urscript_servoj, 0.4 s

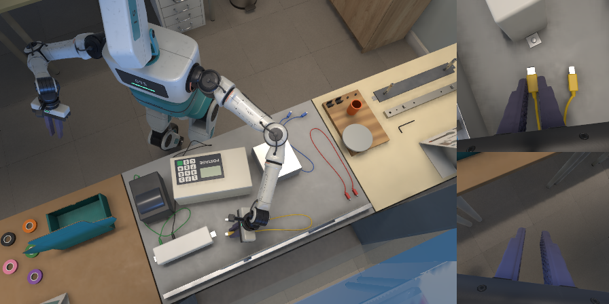R joints 38 68 -23 137 -115 104 40, 409 -332 210, 42 -11 -90, 13 -97 18, 24. L joints 72 75 -91 70 -65 59 101, 492 507 41, 26 -30 -92, -88 -47 -10, 16. Torso joints 360. Base. Camera 624 563 1458, -31 -14 -94, -38 93 -1
servoj([0.6647, 1.1935, -0.3936, 2.3910, -2.0003, 1.8228, 0.6951]) # right
rq_move(207) # right
servoj([1.2617, 1.3117, -1.5925, 1.2140, -1.1388, 1.0325, 1.7701]) # left
rq_move(224) # left
set_torso([0.360])
set_base([0.000, 0.000, 0.0000])

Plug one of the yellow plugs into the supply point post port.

servoj([1.3005, 1.3763, -1.5639, 1.4060, -1.3203, 1.0348, 1.4796]) # left
rq_move(239) # left
set_base([0.000, 0.000, -0.0001])
